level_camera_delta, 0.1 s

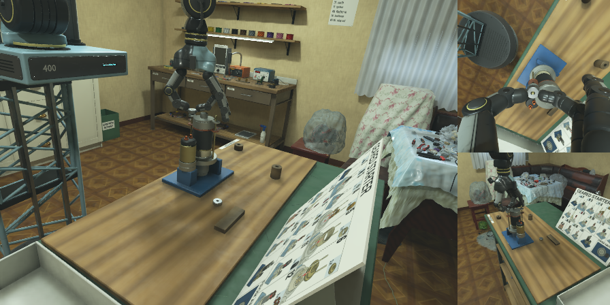R -84 204 791, 0 100 0, 100 0 1, 17, tips 0 -22 158, 30 100 174, 0 18 160, -30 95 176. Base. Camera 426, 4 38 92, 100 -10 0

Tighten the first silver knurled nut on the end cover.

R501500500500555500485t500505498i500499500m500494497r500500500 B500500500
